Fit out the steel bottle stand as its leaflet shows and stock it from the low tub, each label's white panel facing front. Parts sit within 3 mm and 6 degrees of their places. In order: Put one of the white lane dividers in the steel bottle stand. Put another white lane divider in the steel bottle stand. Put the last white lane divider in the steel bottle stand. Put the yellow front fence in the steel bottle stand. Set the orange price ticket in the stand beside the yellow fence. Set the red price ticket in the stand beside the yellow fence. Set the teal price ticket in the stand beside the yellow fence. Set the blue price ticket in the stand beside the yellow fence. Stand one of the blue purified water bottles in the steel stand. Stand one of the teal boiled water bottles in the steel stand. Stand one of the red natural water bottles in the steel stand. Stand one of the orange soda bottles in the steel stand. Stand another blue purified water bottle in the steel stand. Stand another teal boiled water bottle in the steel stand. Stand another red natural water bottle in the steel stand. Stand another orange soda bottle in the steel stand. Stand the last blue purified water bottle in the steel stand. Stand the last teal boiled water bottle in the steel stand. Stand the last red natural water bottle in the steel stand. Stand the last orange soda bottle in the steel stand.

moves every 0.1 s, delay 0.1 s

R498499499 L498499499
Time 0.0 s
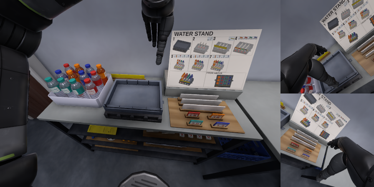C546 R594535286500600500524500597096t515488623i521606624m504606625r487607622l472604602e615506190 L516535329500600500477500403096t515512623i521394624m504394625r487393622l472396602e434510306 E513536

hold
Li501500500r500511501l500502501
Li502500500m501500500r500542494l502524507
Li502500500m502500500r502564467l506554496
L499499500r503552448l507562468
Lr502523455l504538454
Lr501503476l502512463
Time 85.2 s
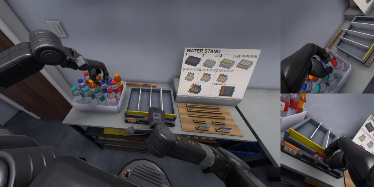C548 R511623315499596529511472595000t515540624i523555625m506554625r489542556l478542551e579618263 L454579342500600500449500414015t515468625i524438625m507438626r490460566l479461559e375553285 E519545

R484513504
R491511503
R497507502
hold
hold
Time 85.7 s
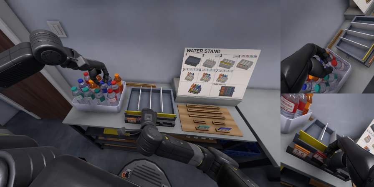C548 R506627317499596529511471595000t515540624i523555625m506554625r489542556l478542551e575619263 L454579342500600500449500414015t515468625i524438625m507438626r490460566l479461559e375553285 E519545

hold
hold
hold
R502499500
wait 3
R502500501501498503500
R503501502502496505500
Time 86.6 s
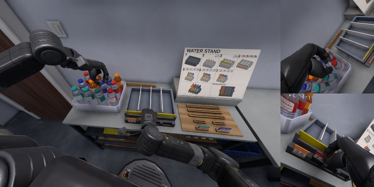C548 R506627317498596529511471595000t515540624i523555625m506554625r489542556l478542551e576620263 L454579342500600500449500414015t515468625i524438625m507438626r490460566l479461559e375553285 E519545

R504503501502496506500
R503504500501498505500t500512495r500501500
R502504501
R502503502
R503501502
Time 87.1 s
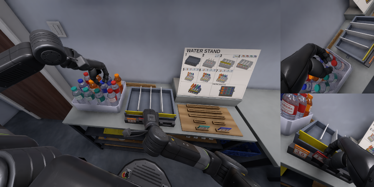C548 R507629318490595531509470595000t515540624i523554625m506554625r490543556l478542551e581620259 L454579342500600500449500414015t515468625i524438625m507438626r490460566l479461559e375553285 E519545

R505500500
R505500500
R504501500
R502502500502500499500
R500503500504501497500
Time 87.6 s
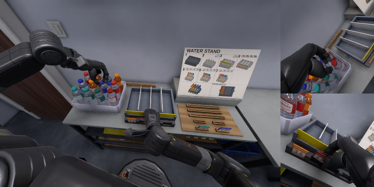C548 R508630318490595531509470595000t515540624i523554625m506553625r490543556l478542551e582620258 L454579342500600500449500414015t515468625i524438625m507438626r490460566l479461559e375553285 E519545

R498504501506500494500
R496504501508499492500e496498506
R497505500510499491500
R498507499511500493500
R499508499511500496500
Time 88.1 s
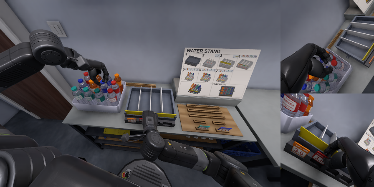C548 R507632318501590543504457590000t515540624i523555625m506554625r490543556l478542551e581620259 L454579342500600500449500414015t515468625i524438625m507438626r490460566l479461559e375553285 E519545

R500509500510500498500
R501507500508500499500
R501506500506500500500
R501503500504500500500
Rt500511497i499492497m499491496
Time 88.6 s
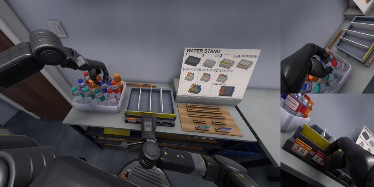C548 R507635319504583556503444583000t515540623i524556626m506555626r490543556l478542551e582622256 L454579342500600500449500414015t515468625i524438625m507438626r490460566l479461559e375553286 E519545

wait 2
Rt500506498i499496498m500495497
Rt500500499i499500500m501500500
Rt500499500i499501500m500501500
Rt500498500i500501500m500502500
Rt500498500i500502500
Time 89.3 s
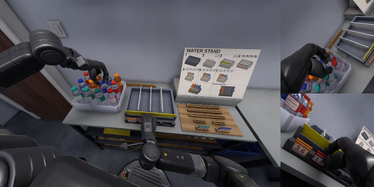C548 R507635319504583556503444583004t515538624i524558626m506556626r490543556l478542551e582622256 L454579342500600500449500414015t515468625i524438625m507438626r490460566l479461559e375553285 E519545

Rt500497500i500503500m500503500
Rt500497500i500503500m500505500
Rm500506500
Rt500500499
Rt500501500m500506501
hold
R501499500m500506502
R501498499
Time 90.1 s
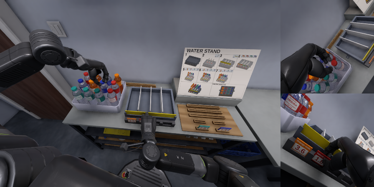C548 R507635319504582556503443582009t515536624i524561626m506559624r490543556l478542551e582622256 L454579342500600500449500414015t515468625i524438625m507438626r490460566l479461559e375553286 E519545

R501497498
R501491497m500504502
R502482495e499496506
R510475494498500500500t500499500m500501500r500499501l500499501e506493507
R525471494496500500500t500498500m500498499r500500503e518490504
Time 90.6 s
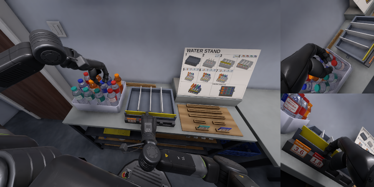C548 R508629316504583556503444583012t515536624i524561626m506564627r490543556l478542551e583621258 L454579342500600500449500414015t515468625i524438625m507438626r490460566l479461559e375553285 E519545

R541476494494501501500m500497499r500499505l501498505e531488496
R552485493491502501500t500498500r501497505l501499503e542485488
R558493493489502501500t500498500r500498506l501499506e547481481
R559496494488502501500r500500503e550477477
R559497494488502501500r500501503l500499504e550472473
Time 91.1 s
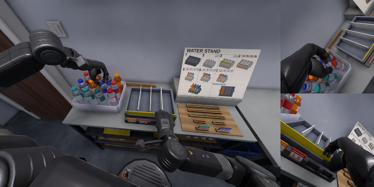C548 R533622312503591542506458591013t515533624i524561626m506561626r490540564l479540557e603612251 L454579342500600500449500414015t515468625i524438625m507438626r490460566l479461559e375553285 E519545

R559497495489501501500r500500502l500500502e547468469
R559499495489501501500e546465465
R559501495489502501500l501500501e542462463
R559504497488502501500t500499501i500501500m500501500e536460462
R559507498488502502500e530461461
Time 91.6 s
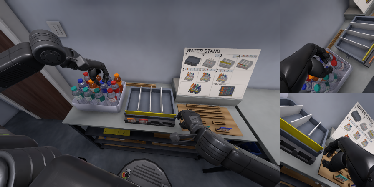C548 R559622309503597525509475596014t515533624i524561626m506561626r490541566l479539560e625594233 L454579342500600500449500414015t515468625i524438625m507438626r490460566l479461559e374553285 E519545

R556509499491502502500e523465462
R552510499495501501500t501500500e517469464
R546510499
R540509498499500500500
R533507499
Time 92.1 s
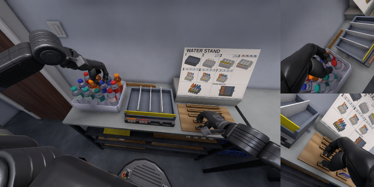C548 R586627308501599514511486598015t515532625i524562626m506562626r490541566l479539560e633579216 L454579342500600500449500414015t515468625i524438625m507438626r490460566l479461559e374553285 E519545

R525505499
R517504500
hold
hold
hold
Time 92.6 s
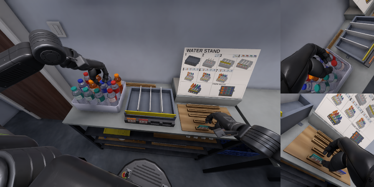C548 R594629308501599514511486598015t515532625i524562626m506562626r490541566l479539560e634576211 L454579342500600500449500414015t515468625i524438625m507438626r490460566l479461559e374553285 E519545

hold
hold
R499500500
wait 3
R500507501
R501514502
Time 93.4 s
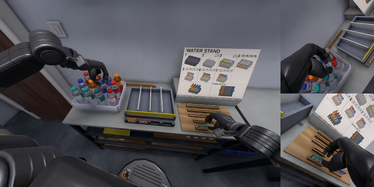C548 R593629308501599514511486598015t515532625i524562626m506562626r490541566l479539560e634577212 L454579342500600500449500414015t515468625i524438625m507438626r490460566l479461559e374553285 E519545

R501519503
R501517502
R501511502
hold
hold
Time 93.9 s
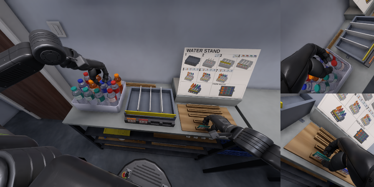C548 R594637309501599514511486598015t515532625i524562626m506562626r490541566l479539560e633580213 L454579342500600500449500414015t515468625i524438625m507438626r490460566l479461559e374553285 E519545

Rt500504500i500496500m500496500
Rt500506500i500493500m500494500
Rt500506500
Rt500506499i500493499m500494499
Rt500505499i500494499m500494499
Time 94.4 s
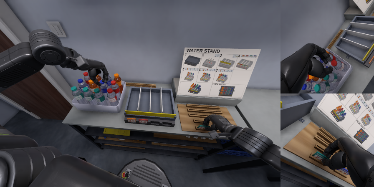C548 R594637309501599514511486598003t515538625i524555626m506556626r490541566l479539560e633580213 L454579342500600500449500414015t515468625i524438625m507438626r490460566l479461559e374553285 E519545

Rt500501500i500496500m500497500
Rt500506498i499497499m500499499l500500499
Rt501513495i498496497m500497497r500500497l500500497
R500499500t502517494i498494497m500495497
R500495500t502514495i498493497m500494497r500500497
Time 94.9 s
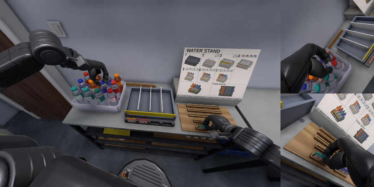C548 R594637309501599514511486598000t515540624i524554625m506555625r490540563l479539557e633580213 L454579342500600500449500414015t515468625i524438625m507438626r490460566l479461559e374553285 E519545

R500491500i498492497r500500497l501501498
R500489500m499493497l501501498
R500487500r500500497l501501498
R500480500r500500497l500500498
R498473500
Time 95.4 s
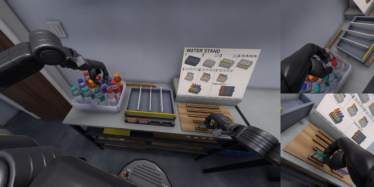C548 R594631309501599514511486598000t515540624i524554625m506554625r490540560l479540554e634577212 L454579342500600500449500414015t515468625i524438625m507438626r490460566l479461559e374553285 E519545

R486469501r500501497l500500498
R472470501501500500500
R456481501503500501500e495515528
R446492501504500501500r499501499l500501499
R440499501504500501500
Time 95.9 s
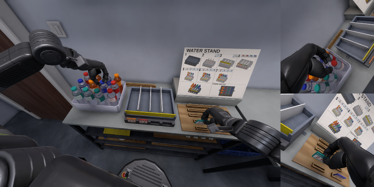C548 R578620309501598517511483598000t515540624i524554625m506554625r490541557l479541552e632582222 L454579342500600500449500414015t515468625i524438625m507438626r490460566l479461559e374553285 E519545

R440500502504500501500
R441501503504500501500r500501499l500501499
R441502503505500501500
R441503504505500501500e458534546
R444503505504500501500e456528542
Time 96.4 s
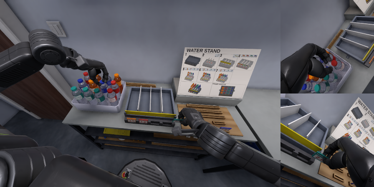C548 R547620311499597525512475596000t515540624i524554625m506554625r490543556l478542551e616602246 L454579342500600500449500414015t515468625i524438625m507438626r490460566l479461559e374553285 E519545

R449503505504500501500e457523536
R455504504503500501500e459520529
R465508504e467515520
R474511505
R483513504
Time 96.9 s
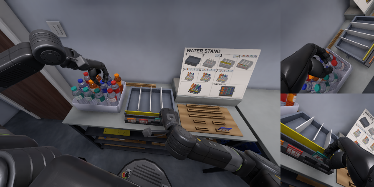C548 R527624314498596529512471595000t515540624i524554625m506554625r490543556l478542551e598611259 L454579342500600500449500414015t515468625i524438625m507438626r490460566l479461559e375553285 E519545

R490512503501499500500
R496508502
hold
hold
hold
hold
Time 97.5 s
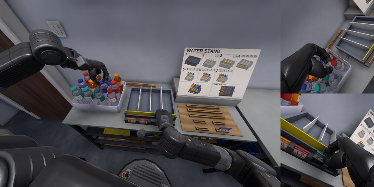C548 R524627315498595530511470595000t515540624i524554625m506554625r490543556l478542551e596612259 L454579342500600500449500414015t515468625i524438625m507438626r490460566l479461559e375553285 E519545

hold
R502499499
hold
R502499500
R501499500
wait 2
R501501501500502502500
R501502501500503504500
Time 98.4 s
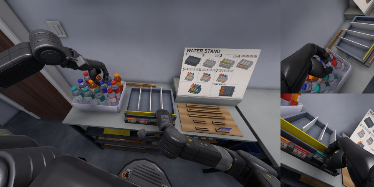C548 R524627315498595530511470595000t515540624i524554625m506554625r490543556l478542551e596613258 L454579342500600500449500414015t515468625i524438625m507438626r490460566l479461559e375553285 E519545

R502504501500502505500
R503505500500501505500
R503505501
R503503502
R504501502
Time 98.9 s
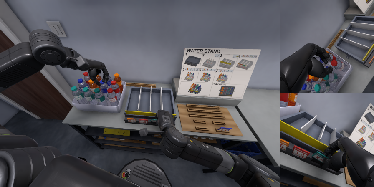C548 R524630316492595530516471595000t515540624i524554625m506554625r490543556l478542551e597614255 L454579342500600500449500414015t515468625i524438625m507438626r490460566l479461559e375553285 E519545

R505500500
R505500500
R503501500501500500500
R501502500502500499500
R500503500504500497500
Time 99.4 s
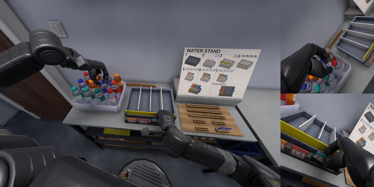C548 R526630316493595531516471594000t515540624i524554625m506554625r490543556l478542551e598614254 L454579342500600500449500414015t515468625i524438625m507438626r490460566l479461559e375553285 E519545

R498504501506500494500e496500503
R496504501508499492500
R496506500510499491500
R497508499511500493500
R500508499511500496500
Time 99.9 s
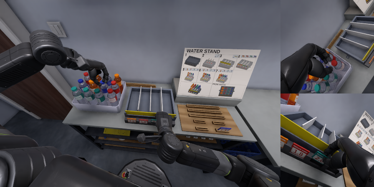C548 R525633317504589544511455589000t515540624i524554626m506555625r490543556l478542551e596615254 L454579342500600500449500414015t515468625i524438625m507438626r490460566l479461559e375553285 E519545

R500508499510500498500t501512496m500493496r500501500
R501507500508500499500
R501506500506500500500
hold
hold
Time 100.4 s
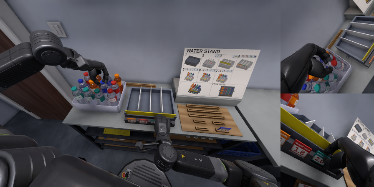C548 R524635317506583555509444583000t515541624i524555626m507556626r490543556l478542551e596617251 L454579342500600500449500414015t515468625i524438625m507438626r490460566l479461559e375553286 E519545

R501501501500500500500
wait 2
Rt501505498i499495498m499495498
Rt501500500i500499500m500499500
Rt500499500i500501500m500501500
Rt500498500i500502500m500502500
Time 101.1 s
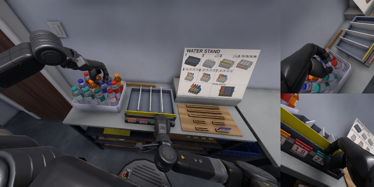C548 R524635317506583555509444583003t515539624i524557626m506556626r490543556l478542551e596617251 L454579342500600500449500414015t515468625i524438625m507438626r490460566l479461559e375553285 E519545

Rt500498500i500502500m500503500
Rt500498500i500503500m500504500
Rt500496500i500503500m500506500
Rt500497500m501507500
Rt500499500
Rm501507502
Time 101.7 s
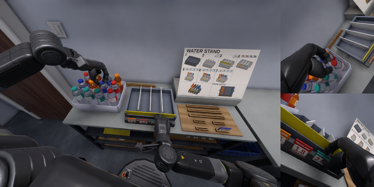C548 R524635317506583555509444582010t515535624i524561626m507559624r490543556l478542551e596617251 L454579342500600500449500414015t515468625i524438625m507438626r490460566l479461559e375553286 E519545

hold
R501499500m500507503
R501498499
R501497498m500507503
R501491497e500498505
R502482496e501496507
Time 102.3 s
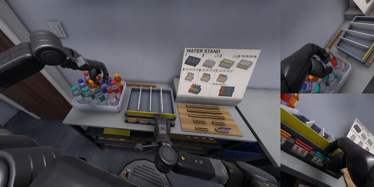C548 R524634316506583555509444582012t515535624i524561626m507565627r490543556l478542551e597617251 L454579342500600500449500414015t515468625i524438625m507438626r490460566l479461559e375553285 E519545

R510475495499500500500i500501500m500501500e508492505
R524472493497500500500t500499500m500496498r500500503l500500503e520486498
R540475492495500501500t500498500i500500499m500495498r500498506l501498505e535478489
R551484493493500501500r500496505l501497506e546471478
R558492493491500501500t500498500r500498505l500499503e551464469
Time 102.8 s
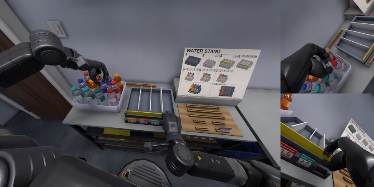C548 R541622312506587549510451587013t515534624i524561625m507562625r490540562l479540556e609608248 L454579342500600500449500414015t515468625i524438625m507438626r490460566l479461559e375553285 E519545

R559496493490500501500r500501503l500500502e550458463
R559498494489500501500r500501503l500500502
R558500495489500501500r500500502l501499503
R558502496490500501500t500499500
R559504497490500501500r500499501
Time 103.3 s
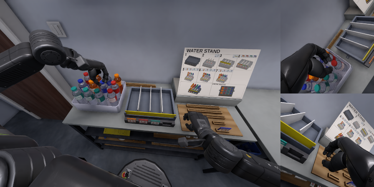C548 R567623309504594534510466593014t515533624i524561625m507562625r490541565l479539559e630586227 L454579342500600500449500414015t515468625i524438625m507438626r490460566l479461559e374553285 E519545

R560505497490500502500
R559507498490500502500
R559506498490500501500i500501500
R558506498490500501500
R556506498493500501500
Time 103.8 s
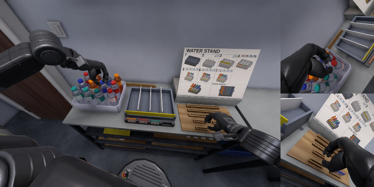C548 R599626306502599515511485598015t515532624i524562625m507562625r490540566l479539560e635569209 L454579342500600500449500414015t515468625i524438625m507438626r490460566l479461559e374553285 E519545

R551506498
R545506497499500500500m500501500
R540505497
R531504498
R525503499
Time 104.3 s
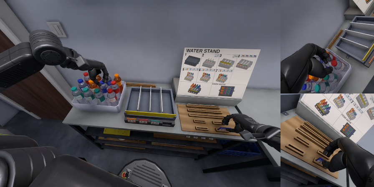C548 R619629305501599514511486598015t515532624i524562625m507562625r490540566l479539560e635563202 L454579342500600500449500414015t515468625i524438625m507438626r490460566l479461559e374553286 E519545

R517502500
hold
hold
hold
hold
hold
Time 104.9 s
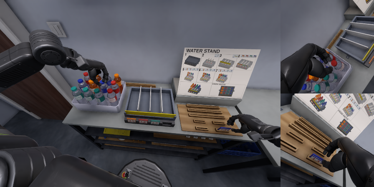C548 R622629305501599514511486598015t515532624i524562625m507562625r490540566l479539560e635563201 L454579342500600500449500414015t515468625i524438625m507438626r490460566l479461559e374553285 E519545

hold
R499500500
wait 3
R500507502
R499514503
R499518503
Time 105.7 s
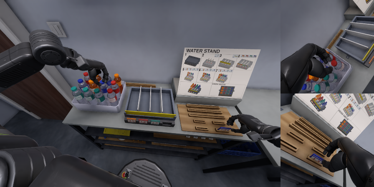C548 R622631305501599514511486598015t515532624i524562625m507562625r490540566l479539560e635564202 L454579342500600500449500414015t515468625i524438625m507438626r490460566l479461559e374553286 E519545

R500517502
R501511501
R500504501
hold
Rt500501500i500498500m500497500
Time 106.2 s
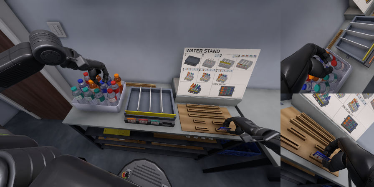C548 R622637306501599514511486598015t515532624i524562625m507562625r490540566l479539560e635566204 L454579342500600500449500414015t515468625i524438625m507438626r490460566l479461559e374553285 E519545

Rt500504500i500496500m500494500
Ri500495500
Ri500495500m500494499
Rt500503500i500495500m500494499
Rt500503500i500495500m500495500
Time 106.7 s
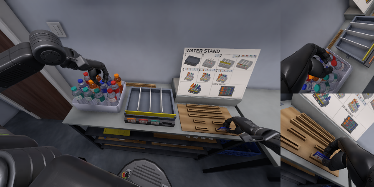C548 R622637306501599514511486598005t515536624i524556625m507555625r490540566l479539560e635566204 L454579342500600500449500414015t515468625i524438625m507438626r490460566l479461559e374553285 E519545

Ri500495500m499496500
Ri499499499m499499499
Rt501508497i498498498m499497497r500500498l500500498
Rt502513495i498496498m500495497r500500497
R500499500t502513495i499495498l501500497
